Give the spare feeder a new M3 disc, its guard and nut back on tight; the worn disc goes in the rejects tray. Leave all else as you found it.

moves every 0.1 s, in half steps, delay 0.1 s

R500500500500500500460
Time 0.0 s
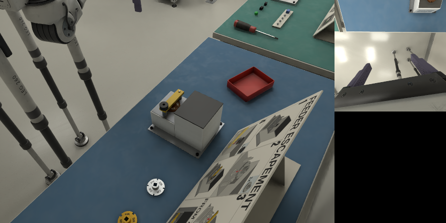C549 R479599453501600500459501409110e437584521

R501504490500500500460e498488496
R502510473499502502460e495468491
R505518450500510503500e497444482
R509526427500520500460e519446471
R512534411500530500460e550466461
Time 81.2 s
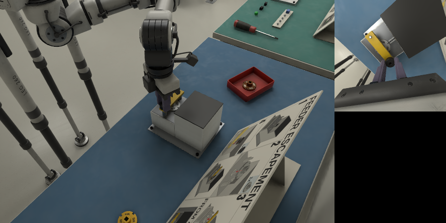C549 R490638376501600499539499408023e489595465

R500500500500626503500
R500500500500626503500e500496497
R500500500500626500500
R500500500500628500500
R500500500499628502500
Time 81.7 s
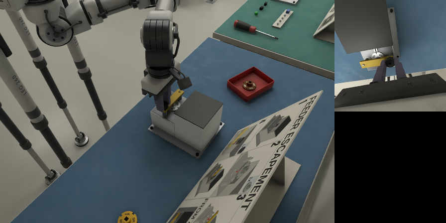C549 R490638376500600500434500424023e490595465

R498500499499618502500
R498500499499576502500
R498500499499532502500
hold
hold
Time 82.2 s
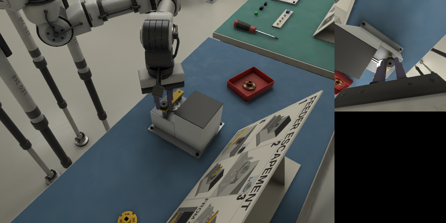C549 R491638376501600501401501483023e490599463

R498500499499496502515
R498500499499494502509
R498500499499486502500
R498500499499470502500
R498500499499434502500
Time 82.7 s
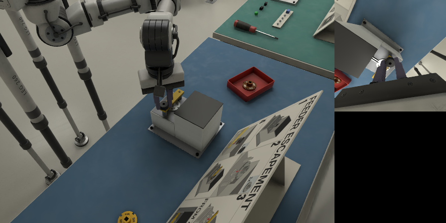C549 R490638376501600500404501473032e490599463

R500500500500400500500
R502500501500380500500
R500500500500376500500
R500500500500376500500
R500500500502376501500
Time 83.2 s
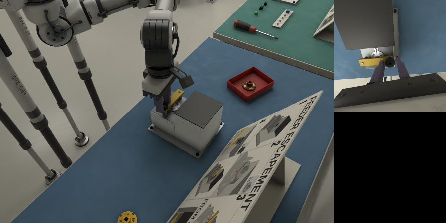C549 R490639376500600500461500408032e489594465

R500500500502376501500e491462505
R502500501501376498500
R502500501501376498500
R500498500500378500500
R500500500500378500500
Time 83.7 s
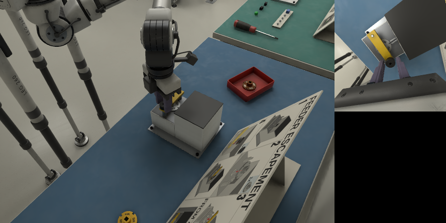C549 R490639376500600500572500430032e487583465

R500500500501376498500
R499500502501376498500e496488502
R500498500500376500500
R500500500500376500500e503510503
R500500500501376498500e502504501
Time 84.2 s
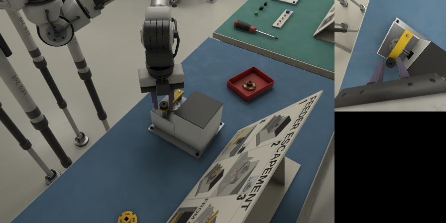C549 R490638376500600500598500521032e485579466

R500502500501378498500e503506500
R500500500500376500500e500500500
R500500500500376500500e497494500
R500500500500376500500e500504500
R500500500503376500500
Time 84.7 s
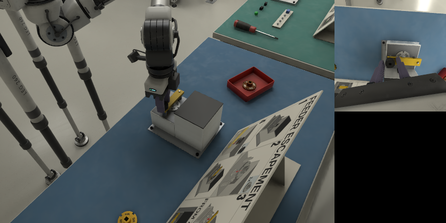C549 R490639376500600500515500599032e485579466

R500500500503376500500e504508498
R500498500501378498500e501502498
R500500500500378500500
R502500501501376498500
R500500500501384498500
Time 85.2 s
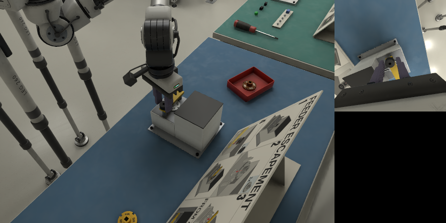C549 R490638376500600500426500567032e485578466

R500500500500424500500
hold
hold
R500500500500500500500
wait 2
R500500500500500500481
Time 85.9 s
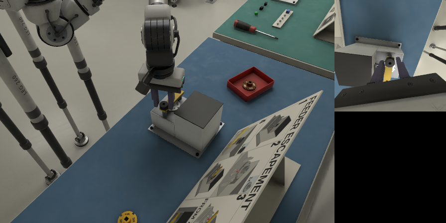C549 R490639376500600500404500528032e482572465

hold
hold
hold
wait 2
R498500499500510500500
R498500499500550500500e510524501
